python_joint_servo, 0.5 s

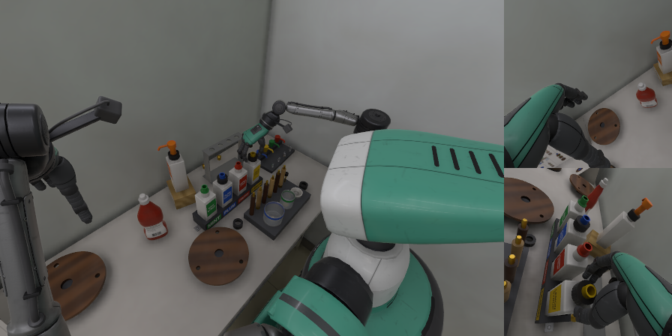R joints 112 61 -101 93 120 -61 -41, 545 -213 183, -1 0 -100, 40 92 0, 47, tips 15 16 124, 24 77 125, 7 78 125, -10 40 66, -21 39 60. L joints 108 58 -40 91 75 -114 23, 481 352 471, 0 -1 -100, -100 0 0, 96, tips 15 12 123, 21 -106 124, 4 -106 125, -13 -107 122, -28 -104 102. Torso joints 207. Base. Camera 97 348 800, 45 -57 -69, -74 -67 7
right.servo_j([1.962, 1.059, -1.756, 1.620, 2.091, -1.064, -0.719])
right.gripper.move(0.047)
right.move_thumb(0.015, 0.016, 0.124)
right.move_index(0.024, 0.077, 0.125)
right.move_middle(0.007, 0.078, 0.125)
right.move_ring(-0.010, 0.040, 0.066)
right.move_little(-0.021, 0.039, 0.060)
left.servo_j([1.891, 1.018, -0.705, 1.586, 1.308, -1.994, 0.406])
left.gripper.move(0.096)
left.move_thumb(0.015, 0.012, 0.123)
left.move_index(0.021, -0.106, 0.124)
left.move_middle(0.004, -0.106, 0.125)
left.move_ring(-0.013, -0.107, 0.122)
left.move_little(-0.028, -0.104, 0.102)
torso.move(0.207)
base.move(0.000, 0.000, 0.000)

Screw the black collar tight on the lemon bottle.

right.servo_j([1.907, 0.992, -1.699, 1.495, 2.195, -1.203, -0.989])
right.move_thumb(0.015, 0.015, 0.124)
left.servo_j([1.892, 1.016, -0.705, 1.585, 1.307, -1.995, 0.406])
